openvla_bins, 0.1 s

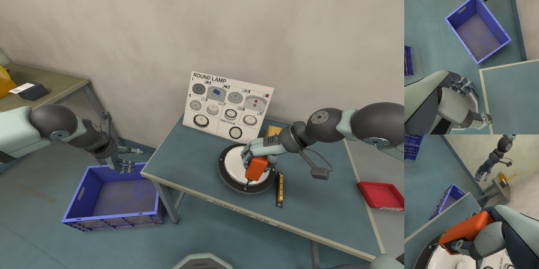R 155 89 452, -1 68 74, -96 -21 19, 35, tips 19 14 104, 23 62 105, 2 61 105, -11 59 102. L -229 84 543, 69 21 69, 64 -62 -45, 56, tips 13 -5 104, 17 -74 105, 3 -74 105, -11 -74 102. Base. Camera 1455, 0 -68 -73

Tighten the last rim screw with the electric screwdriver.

128 125 125 128 128 128 62 128 128 128 128 128 128 128 128 128 128 128 128 128 128 128 128 128 128 176 128 128 128 128 128 128 128 128 128 128 128 128 128 128 128
